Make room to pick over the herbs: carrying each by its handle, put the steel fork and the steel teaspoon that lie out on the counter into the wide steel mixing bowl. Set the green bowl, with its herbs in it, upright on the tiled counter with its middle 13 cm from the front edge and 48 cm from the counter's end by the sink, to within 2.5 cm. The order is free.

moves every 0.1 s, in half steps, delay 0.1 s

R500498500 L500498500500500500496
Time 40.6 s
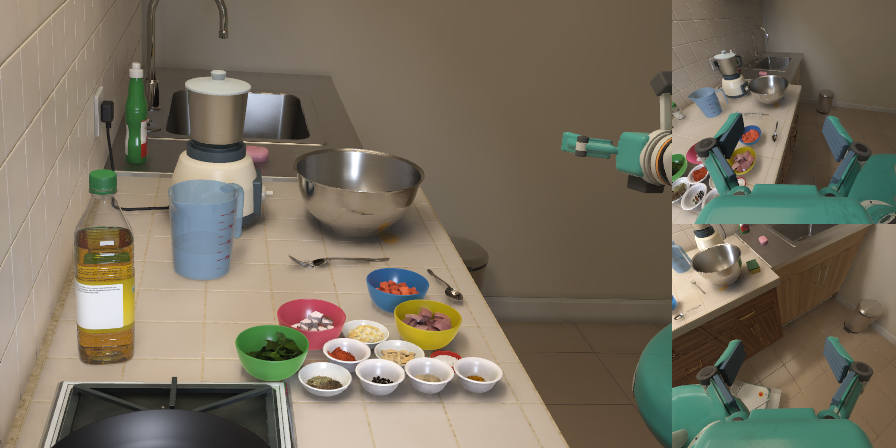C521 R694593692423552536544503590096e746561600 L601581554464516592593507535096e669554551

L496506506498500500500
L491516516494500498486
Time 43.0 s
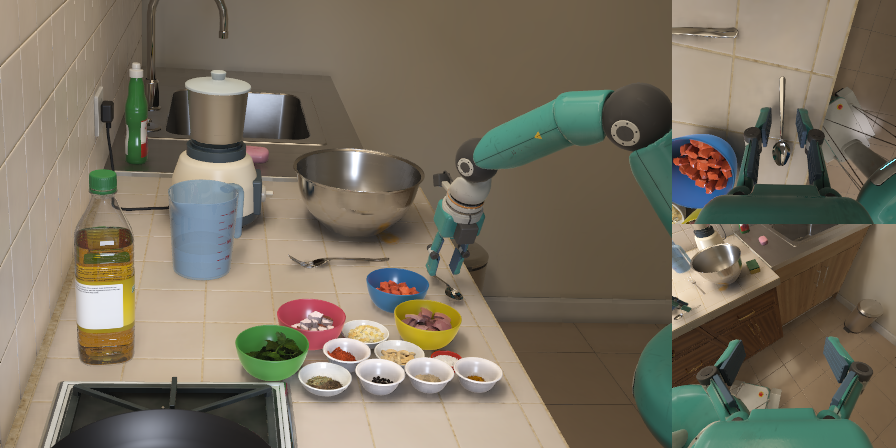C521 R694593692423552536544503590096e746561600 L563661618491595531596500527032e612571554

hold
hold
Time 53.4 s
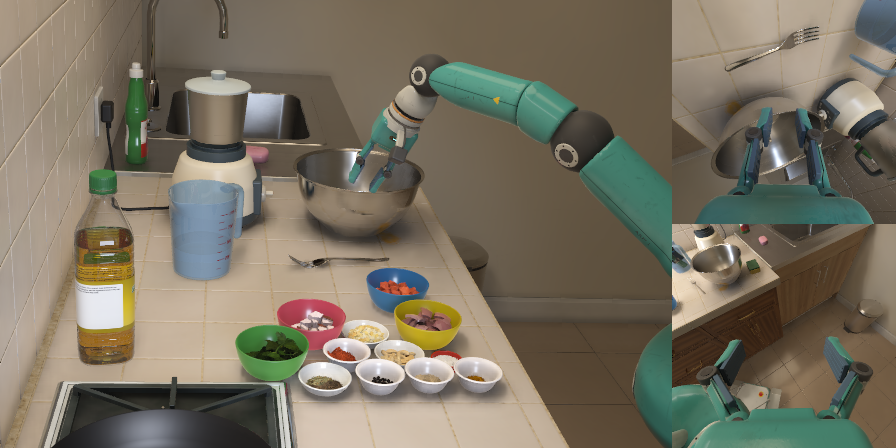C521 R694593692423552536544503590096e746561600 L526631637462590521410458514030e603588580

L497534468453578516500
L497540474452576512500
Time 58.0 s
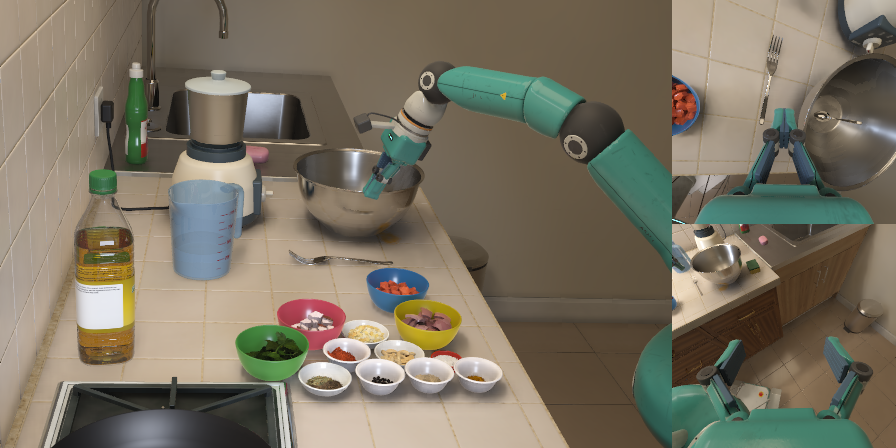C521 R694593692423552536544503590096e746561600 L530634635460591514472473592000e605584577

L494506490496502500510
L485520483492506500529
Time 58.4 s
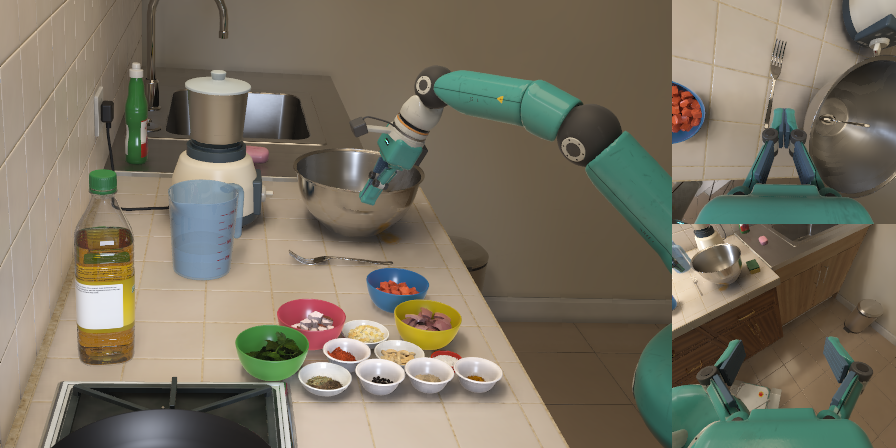C521 R694593692423552536544503590096e746561600 L527639632461591511476479595009e603587578

L490584498476520495500
L494578502480518495500
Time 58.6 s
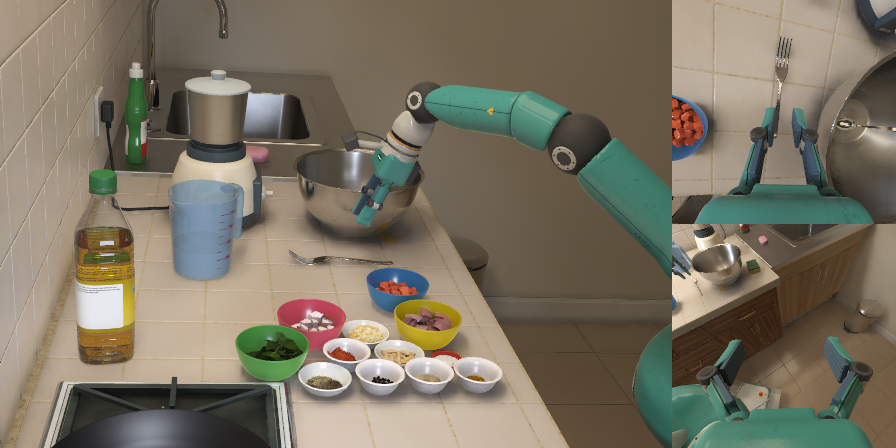C521 R694593692423552536544503590096e746561600 L526648632463593505483488598032e601592581

L498556504488512497500
L500532502
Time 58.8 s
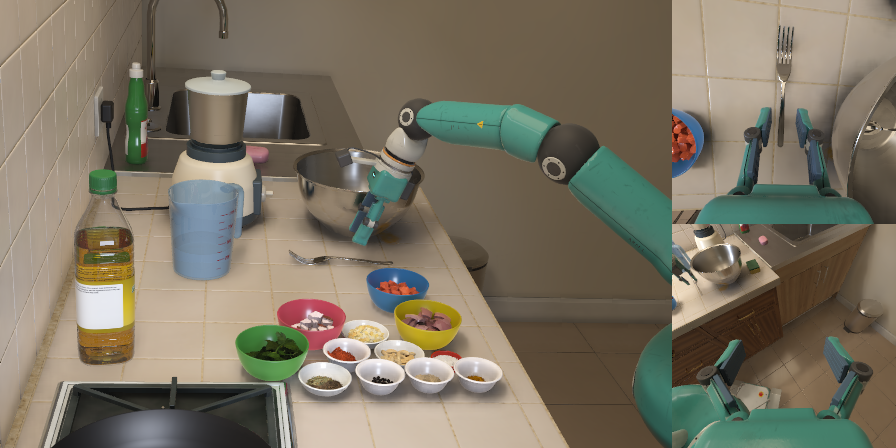C521 R694593692423552536544503590096e746561600 L526656633465594502488494599032e599596584

L502512500
L502502500500500500500
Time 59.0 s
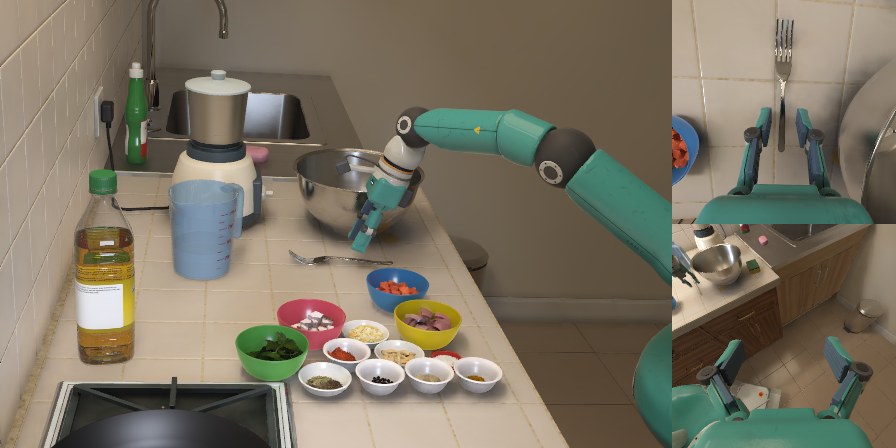C521 R694593692423552536544503590096e746561600 L526657633465594502488494599032e599596584

hold
hold
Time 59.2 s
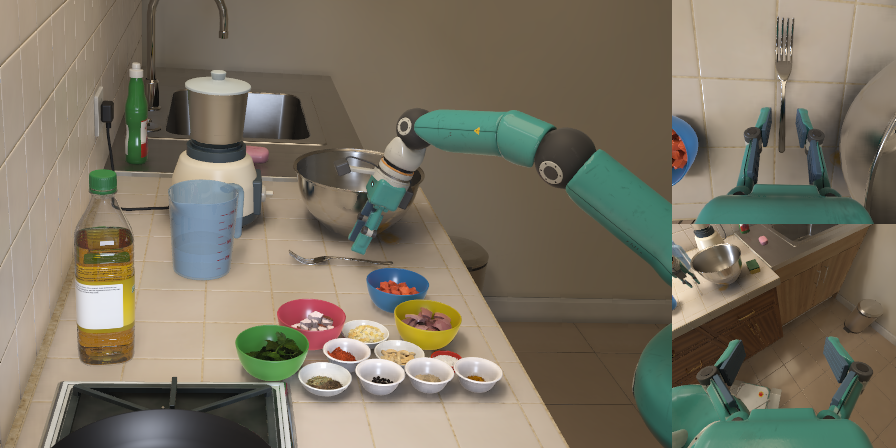C521 R694593692423552536544503590096e746561600 L526657633465594501488494599032e599596584

L500498500
L500502500
L502508500
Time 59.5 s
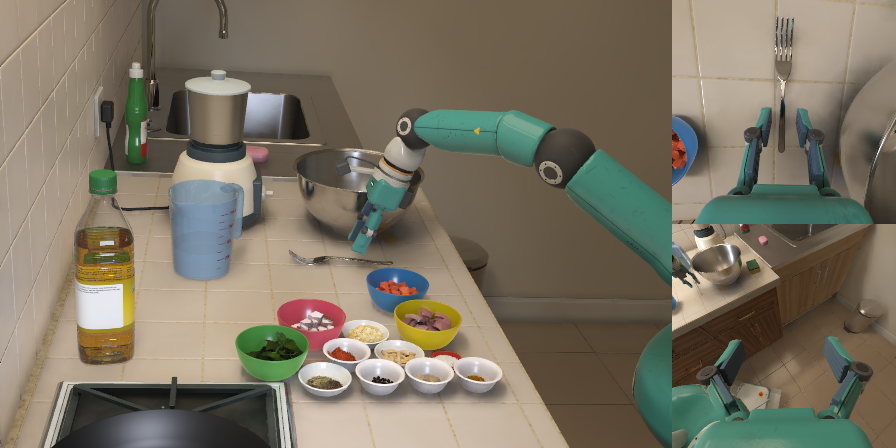C521 R694593692423552536544503590096e746561600 L526658633465594502488494599032e599597584

L502510500
L500508500
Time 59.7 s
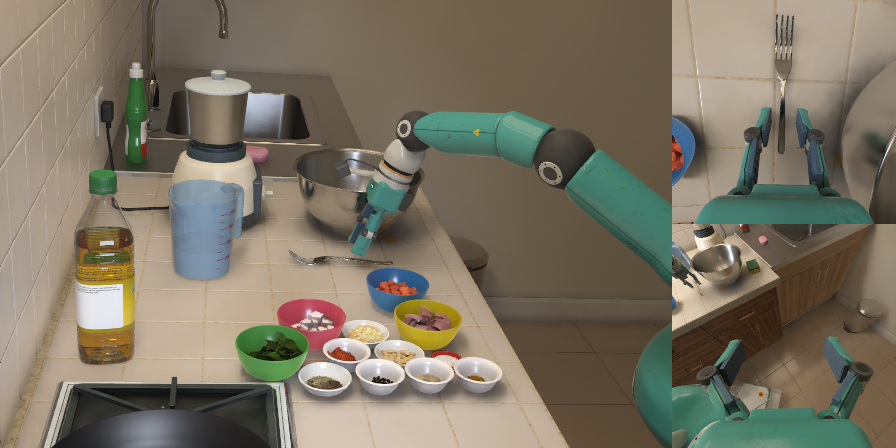C521 R694593692423552536544503590096e746561600 L526659633465594502488494599032e599597584

L500508500
L502508500
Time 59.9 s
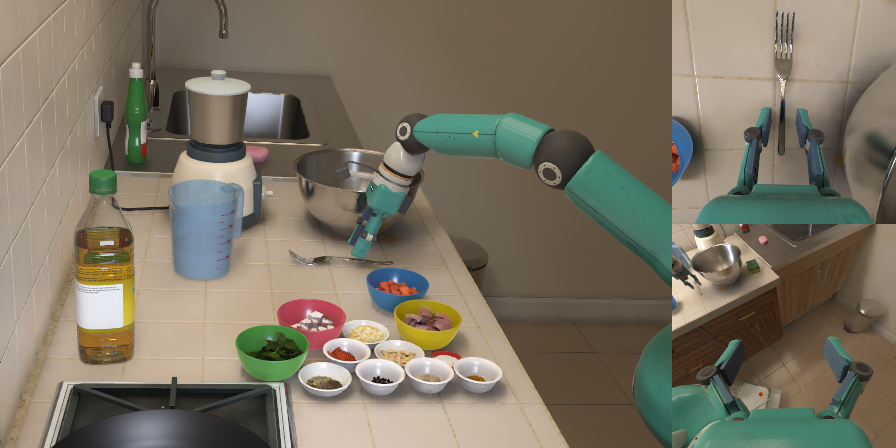C521 R694593692423552536544503590096e746561600 L526660633465594502488494599032e599597584

L502510500500502500500
L500508500
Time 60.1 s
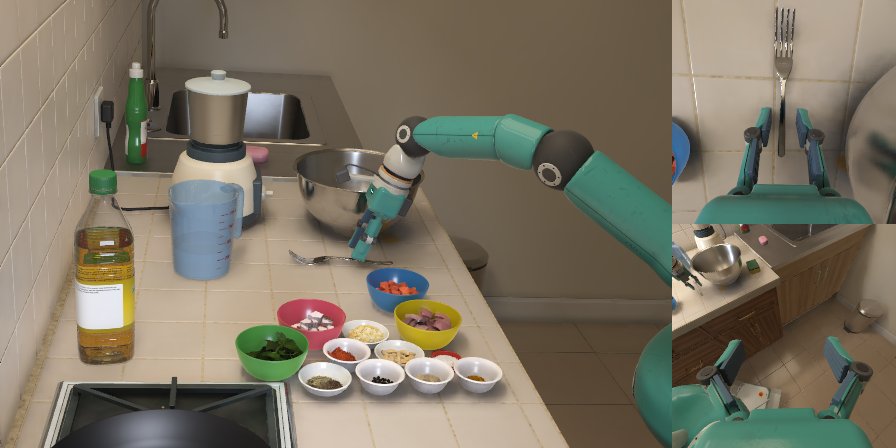C521 R694593692423552536544503590096e746561600 L526661633465594502488494599032e599597584

L500508500
L502508500
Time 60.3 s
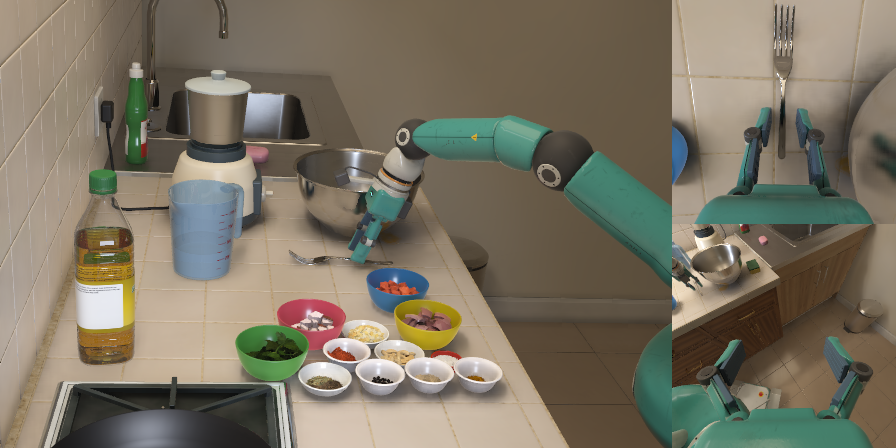C521 R694593692423552536544503590096e746561600 L526663633465594502489494599032e598598584

L502510500
L500508498
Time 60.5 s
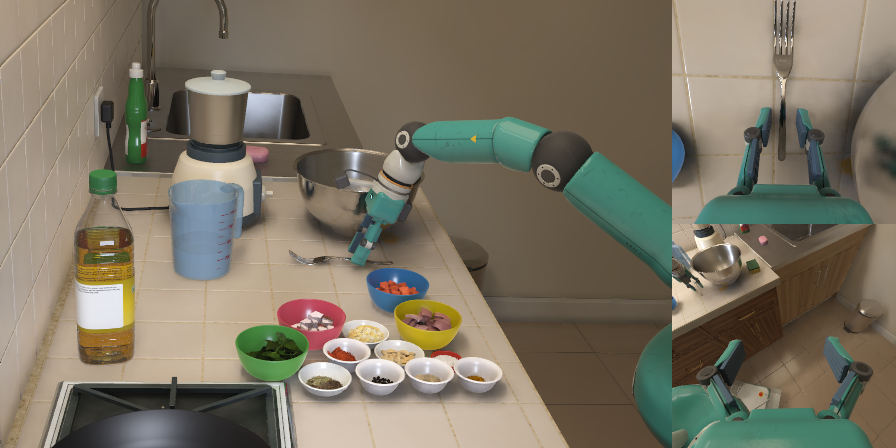C521 R694593692423552536544503590096e746561600 L526664633465594502489494599032e598598584

L500508498
L500510500
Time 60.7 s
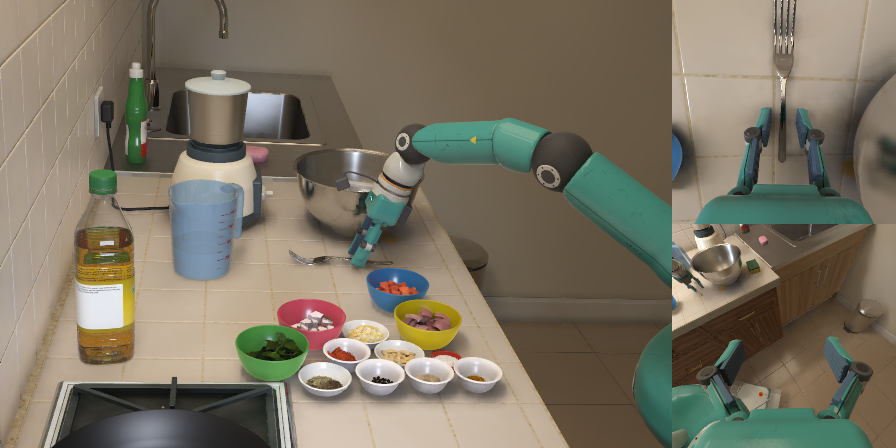C521 R694593692423552536544503590096e746561600 L526665633465594502489494599032e598598584

L500498500
hold
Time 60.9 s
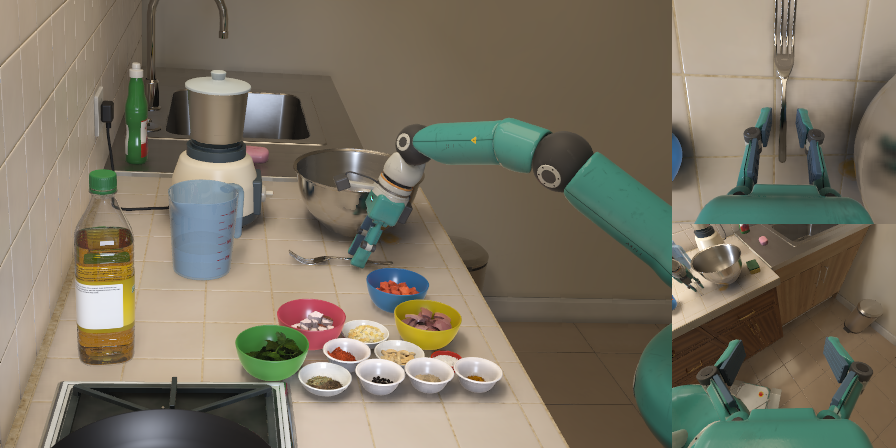C521 R694593692423552536544503590096e746561600 L526665633465594502489494599032e598598584

hold
hold
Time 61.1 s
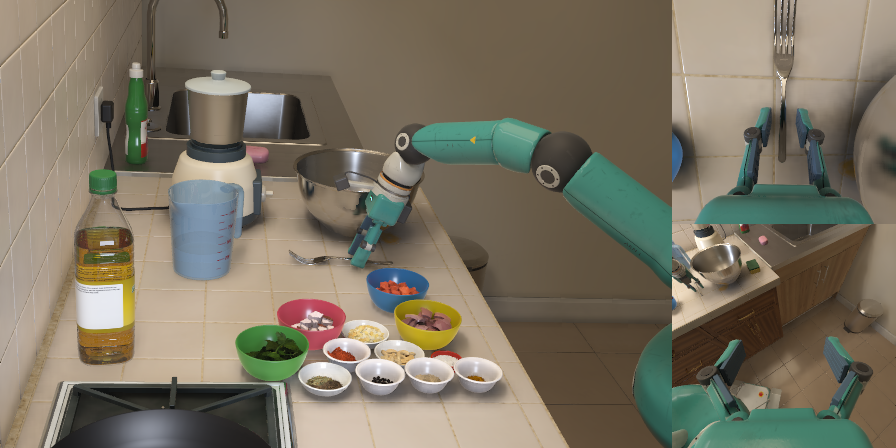C521 R694593692423552536544503590096e746561600 L526665633465594502489494599032e598598584

hold
hold
L500498500500500500468
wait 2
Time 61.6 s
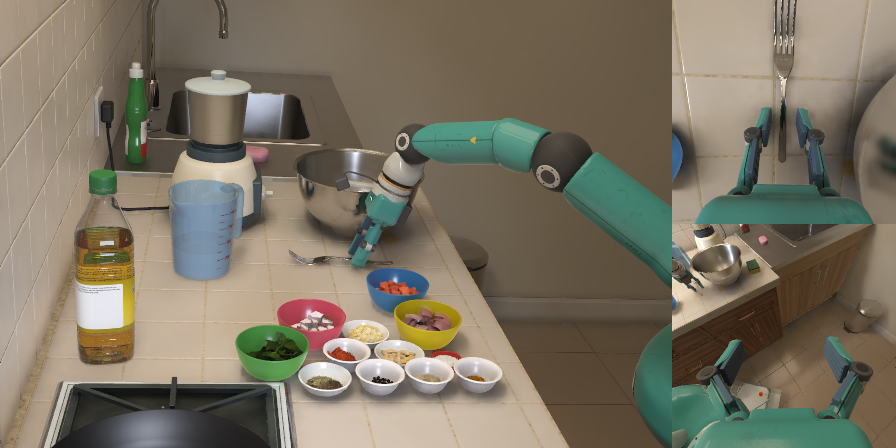C521 R694593692423552536544503590096e746561600 L526665633465594502489494599032e598598584

hold
hold
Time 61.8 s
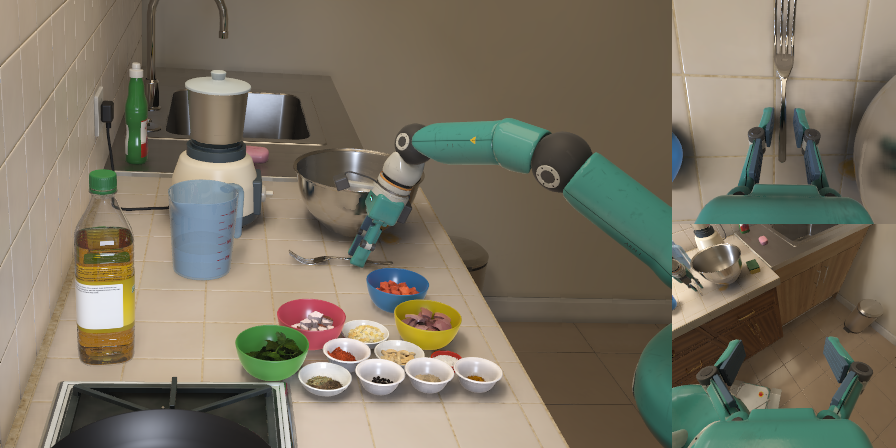C521 R694593692423552536544503590096e746561600 L526665633465594502489494599013e598598584

hold
hold
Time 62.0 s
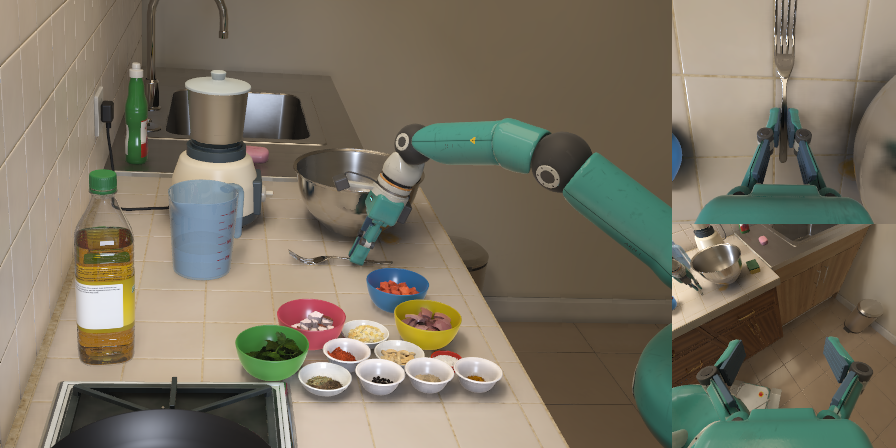C521 R694593692423552536544503590096e746561600 L526665633465594502489494599008e598598584

hold
hold
